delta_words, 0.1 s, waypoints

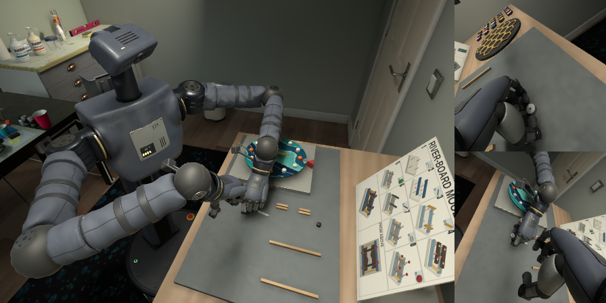R -32 559 442, 0 100 0, 62 0 78, 28, tips 16 18 106, 16 77 107, 6 44 74, -10 40 66, -21 39 59. L 36 730 569, -9 100 3, 34 0 94, 15, tips 17 -25 106, 17 -68 107, 6 -44 74, -10 -41 66, -21 -39 60. Base. Camera 742, -3 64 77, 100 5 0

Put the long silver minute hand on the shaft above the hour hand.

R down 1t500500500i500500500m500500500r500500500l500500500 L right 1 down 7 ccw 1 open 1t501499500i500501499m500500499r500500499l500500500 B500500500
